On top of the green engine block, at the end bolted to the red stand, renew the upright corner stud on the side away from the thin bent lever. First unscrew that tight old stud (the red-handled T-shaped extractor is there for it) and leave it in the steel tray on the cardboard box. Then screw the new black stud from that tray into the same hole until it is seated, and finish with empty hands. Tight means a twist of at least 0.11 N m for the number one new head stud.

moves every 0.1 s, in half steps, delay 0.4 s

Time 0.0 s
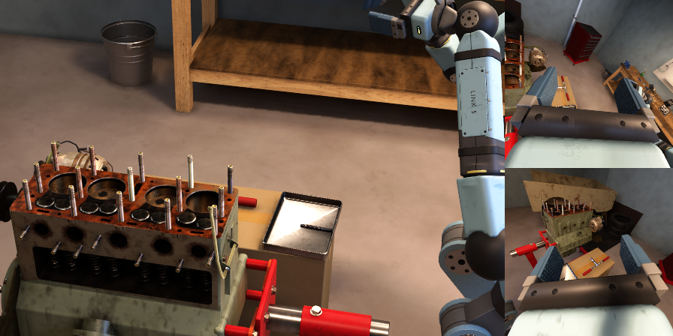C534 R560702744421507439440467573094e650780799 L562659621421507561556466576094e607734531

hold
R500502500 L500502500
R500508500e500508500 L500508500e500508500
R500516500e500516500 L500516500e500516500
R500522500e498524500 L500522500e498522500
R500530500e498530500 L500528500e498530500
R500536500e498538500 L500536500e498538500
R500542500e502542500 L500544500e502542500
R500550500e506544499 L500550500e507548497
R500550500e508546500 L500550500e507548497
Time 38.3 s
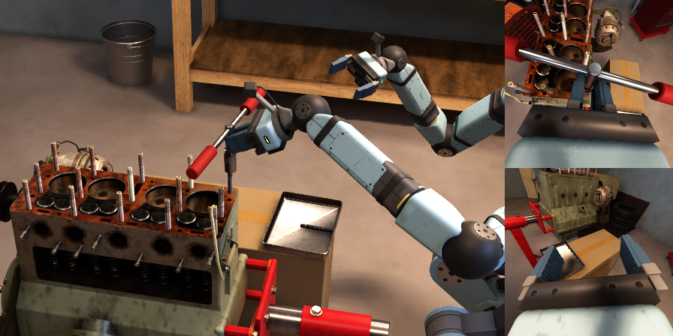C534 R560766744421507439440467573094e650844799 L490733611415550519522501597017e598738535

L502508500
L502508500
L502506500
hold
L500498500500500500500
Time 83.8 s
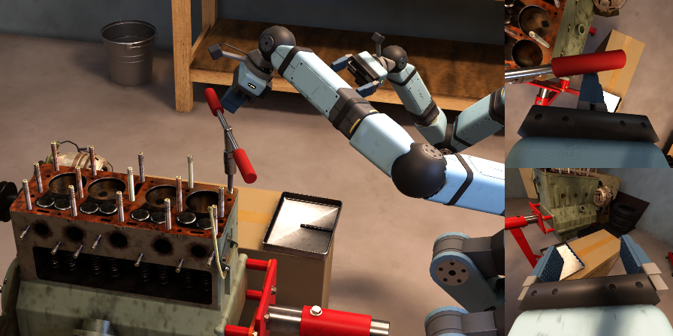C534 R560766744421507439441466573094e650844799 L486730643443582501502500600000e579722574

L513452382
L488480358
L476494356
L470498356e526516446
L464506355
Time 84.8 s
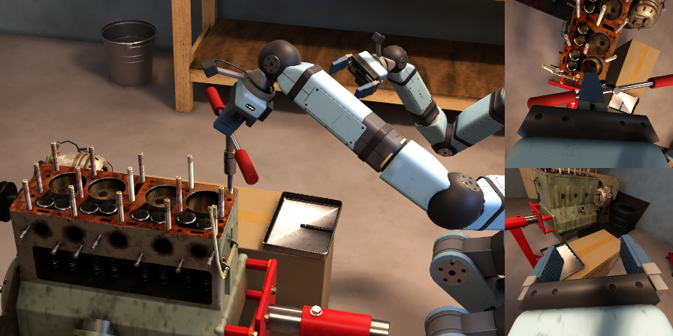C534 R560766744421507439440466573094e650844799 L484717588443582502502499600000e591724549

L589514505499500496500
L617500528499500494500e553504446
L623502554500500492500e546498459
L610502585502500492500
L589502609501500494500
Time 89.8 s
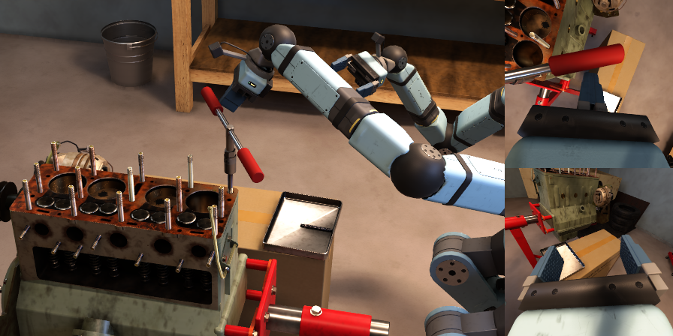C534 R560766744421507439441467573094e650844799 L486730643443582501502500600000e578722574

hold
hold
hold
L502500500500500500540
L517498506500498502540
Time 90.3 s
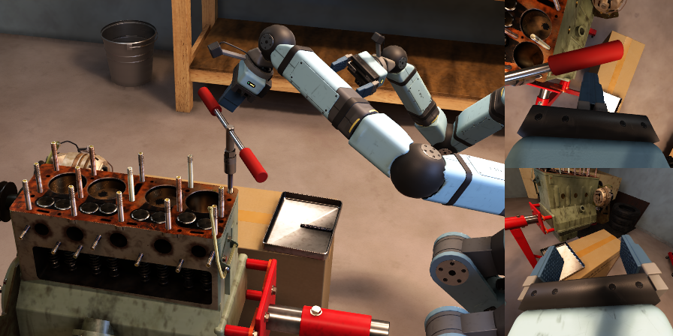C534 R560766744421507439440467573094e650844799 L486729643443582501502500600000e578722574

L537494510499496504539
L552496495497488512500e522484464
L560502470496478520500
L552508442494476525500
L541514423494476525500
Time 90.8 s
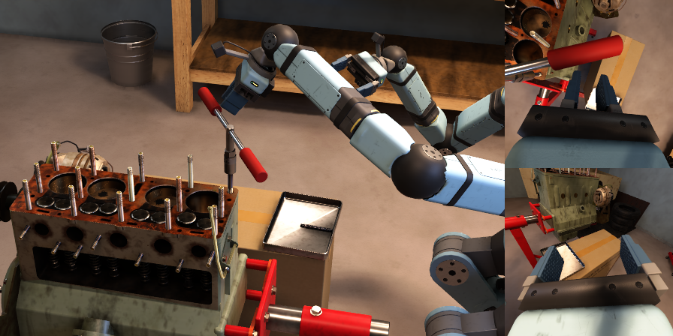C534 R560766744421507439440467573094e650844799 L490729644441581500500501600045e579722572

L535516414495476523500
L529516414494476525500
L498512424496476528500
L465512437496478526500e511512480
L446508456496486518500e498506500
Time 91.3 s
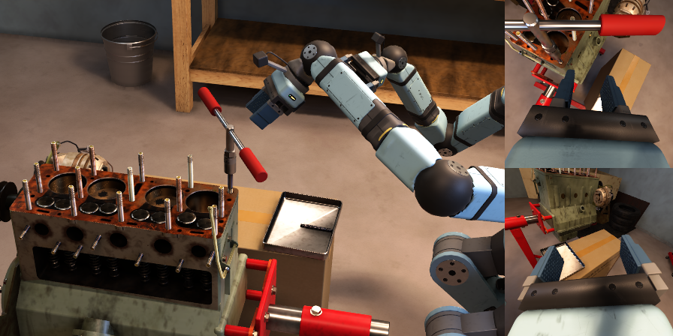C534 R560766744421507439440467573094e650844799 L503731628427566482478503598045e589721554

L445502472498494508500e490506508
L455500482e490504510
L468500489
L483500494
hold
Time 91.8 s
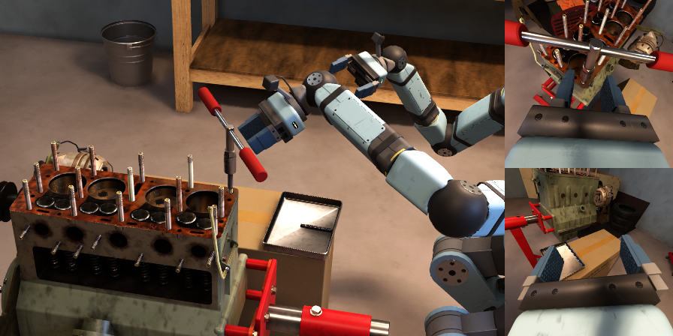C534 R560766744421507439440467573094e650844799 L495733613420550468463500593045e592725548

hold
hold
L500500500500500500460
L500500500500500500460
L500500500500500500460
L500500500500500500478
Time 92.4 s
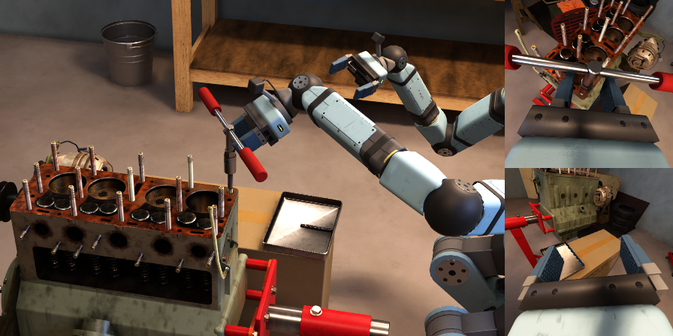C534 R560766744421507439441467573094e650844799 L491733611419550468463500593045e590725549

hold
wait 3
L500484500
L500470500
L502456500
L509452504
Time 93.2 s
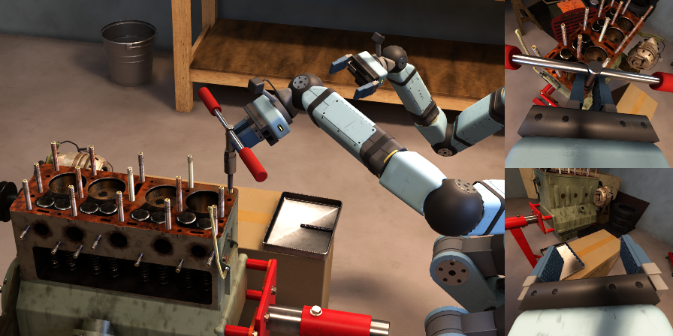C534 R560766744421507439440467573094e650844799 L491733611419550468463500593017e590725549

L539450517496504501500
L571452530489508495500
L576470537478516489500e519470496
L557496537469522483500e514474503
L526526540466526478500e499486514
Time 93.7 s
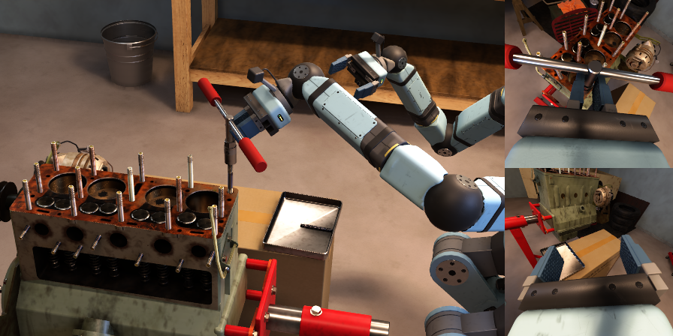C534 R560766744421507439440467573094e650844799 L492725612420551468463500593017e592722550

L502546546466528478500e485496523
L491556549465528480500e479498530
L489556549467528481500
L490554547467528481500
L490554547467530481500
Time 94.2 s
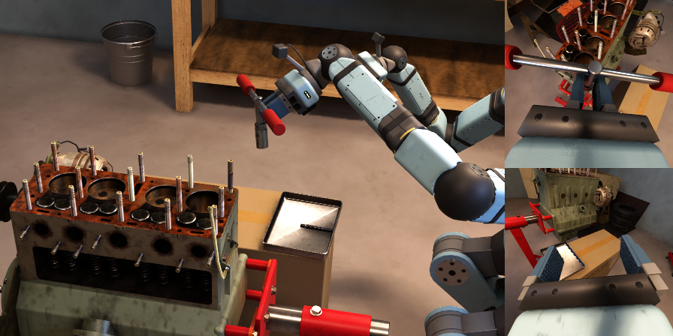C534 R560766744421507439440467573094e650844799 L506724622422555470484529595017e593717553

L489556549469530481500
L487556548469530483500
L489554549469532483500
L490554547469532483500e479502540
L490554547471532483500e479504540
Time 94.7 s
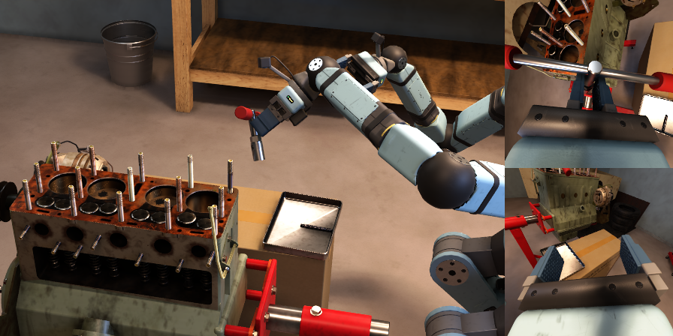C534 R560766744421507439440467573094e650844799 L502741635426561473518557580017e586718562

L489554549471532483500e478508542
L490556547471532483500e478512542
L490554547473534484500e478514542
L490554547473534484500e478516542
L489554549473534484500e478520546
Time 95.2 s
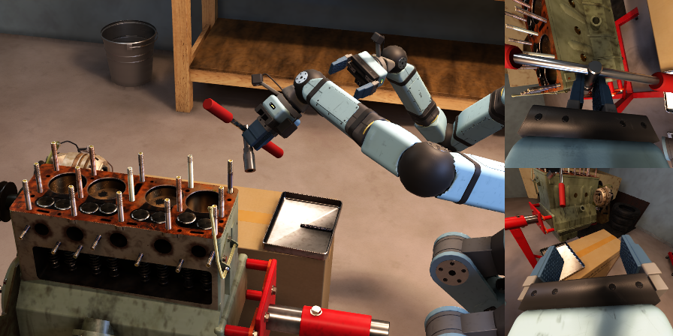C534 R560766744421507439441467573094e650844799 L498757648429566476551571549017e580720574

L489554549473536484500e480520547
L489554549473536484500e482520547
L490554547473536484500e483520548
L490554547475536484500e483524548
L489554549474538486500e483528550
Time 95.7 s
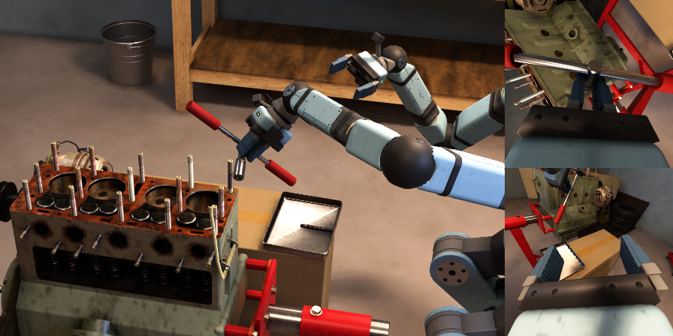C534 R560766744421507439440467573094e650844799 L495774662434572479572569507017e574725586

L489554549476538487500e485528550
L490554547476538487500
L490554547476538487500
L490554547476538487500
L490552547476538487500
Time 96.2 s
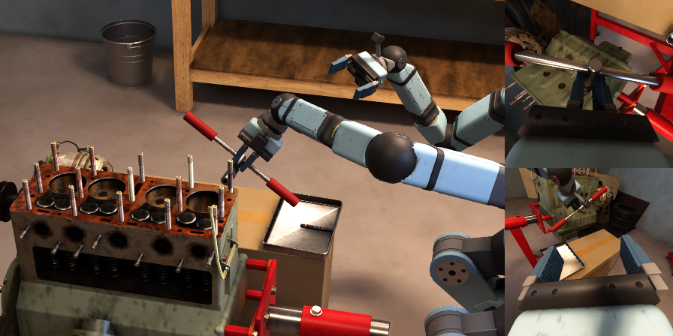C534 R560766744421507439440467573094e650844799 L491790675438577483576553463017e569732601

L489554549476540487500
L489554549478540487500
L490554547478540487500
L490552547478540487500
L489554549478542487500
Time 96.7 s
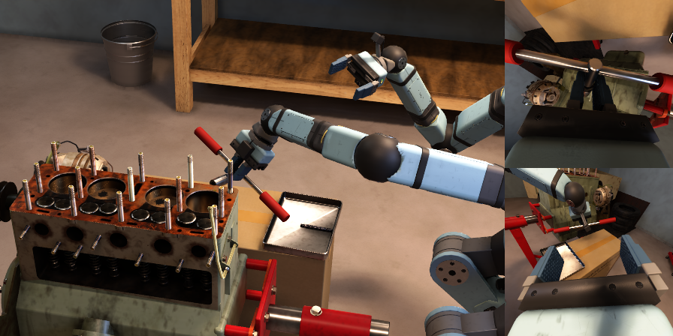C534 R560766744421507439440467573094e650844799 L488807688443581486561530426017e566743615

L489558549480540489500
L491566539487528493500
L494570525493514496500
L497564514
L501554504500502500500
